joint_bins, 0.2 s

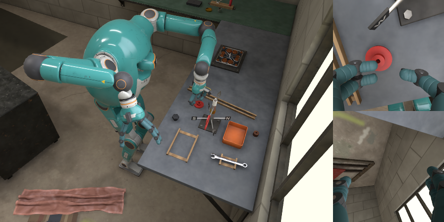R joints 64 136 -40 127 99 -68 10, 367 -496 273, 41 -33 -85, 89 34 30, 126, tips 0 -75 146, 12 74 147, -12 74 147. L joints 99 37 -78 98 -92 84 -28, 445 8 41, 1 1 -100, -34 -94 -1, 33, tips 0 26 129, 12 -24 131, -12 -25 131. Torso joints 453. Base. Camera 660 -965 1075, -25 61 -75, 92 40 2

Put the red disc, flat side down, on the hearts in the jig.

128 128 128 128 128 128 128 255 128 128 128 128 128 128 128 128 128 127 133 128 129 128 127 78 67 128 128 128 128 128 128 128 128 128 128 128 128 128
